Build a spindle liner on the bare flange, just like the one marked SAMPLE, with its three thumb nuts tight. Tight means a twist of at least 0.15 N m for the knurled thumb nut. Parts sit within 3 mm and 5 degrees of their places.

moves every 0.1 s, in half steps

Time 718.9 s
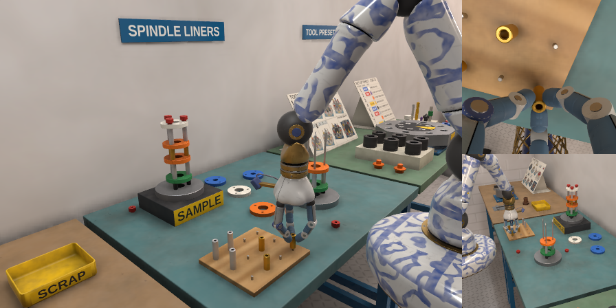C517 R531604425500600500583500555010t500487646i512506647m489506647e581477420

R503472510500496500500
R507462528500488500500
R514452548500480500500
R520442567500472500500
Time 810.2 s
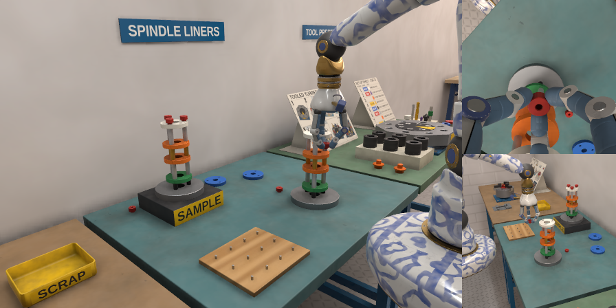C517 R561562477499600500408499540017t500484647i514508647m485509646e610470419

R486418580500470500500e510516564
R485428585500470500500
R486440587502470499500
R486460580502474499500
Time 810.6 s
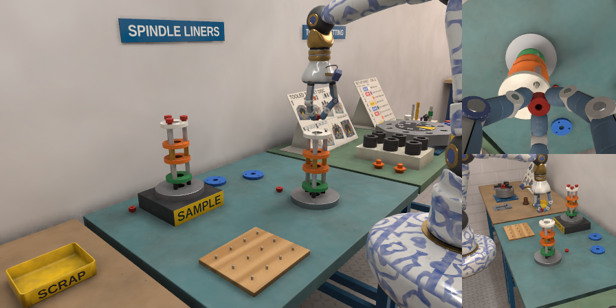C517 R558546494499600500402499520017t500484647i514508647m485509646e611474433

R487482568502480499500
R492510549500486500500
R494530529500490500500m507496497
R497534515
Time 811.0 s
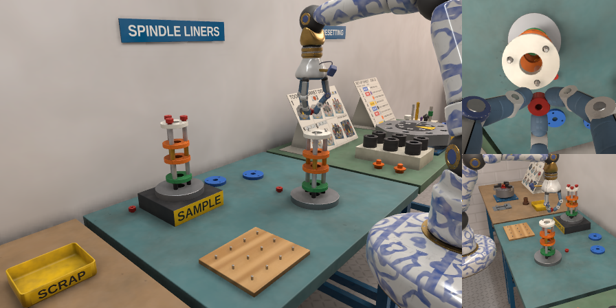C517 R556547504500600499400500508017t500484647i514508647m485509646e610479444

R500528504
R500516500
hold
R500500500
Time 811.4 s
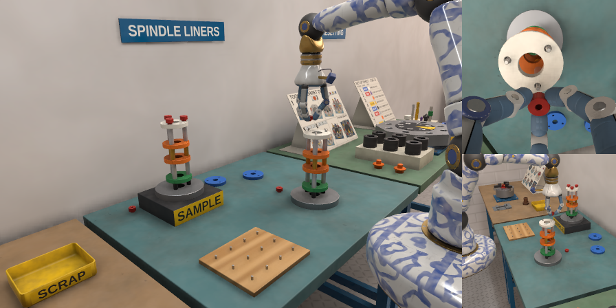C517 R555551505500600500400500508017t500484647i514508647m485509646e610480445

hold
R500500500
R501506502
R502514503
R502518503
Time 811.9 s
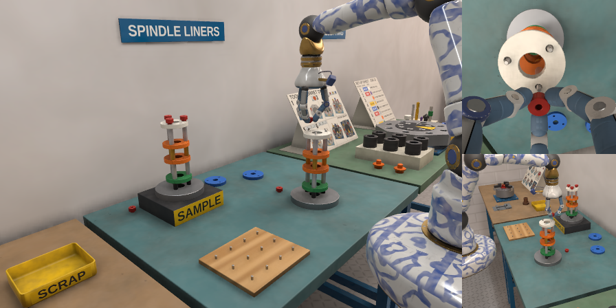C517 R556553505500600500400500508017t500484647i514508647m485509646e610480445

R500518500
R499518498
R500516500
R500512500
